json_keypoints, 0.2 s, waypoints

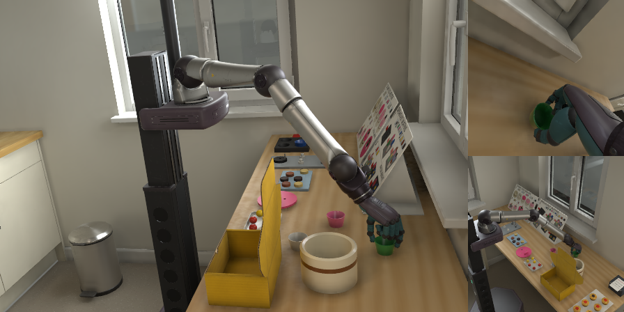R 715 -319 36, 0 0 -100, 94 -33 0, 34, tips 15 12 124, 14 80 126, 6 44 74, -10 40 66, -22 40 59. Base. Camera 692 -1524 719, -30 90 -32, 96 28 -10
{"arm": {"points": [714.8, -319.7, 156.2, 689.5, -310.4, 36.1, 741.0, -328.3, 36.2], "thumb": [14.8, 12.1, 124.3], "index": [14.4, 79.7, 125.7], "middle": [6.3, 43.5, 74.3], "ring": [-10.2, 40.3, 65.7], "little": [-21.7, 39.6, 59.1]}, "base": [0.0, 0.0, 0.000]}

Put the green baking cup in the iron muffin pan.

{"arm": {"points": [714.8, -319.8, 156.2, 696.9, -313.0, 36.2, 733.5, -325.8, 36.3], "thumb": [15.7, 18.0, 124.3], "index": [15.0, 77.9, 125.6], "middle": [6.3, 43.5, 71.3], "ring": [-10.2, 40.3, 62.7], "little": [-20.7, 39.6, 57.1]}, "base": [0.0, -0.1, 0.000]}
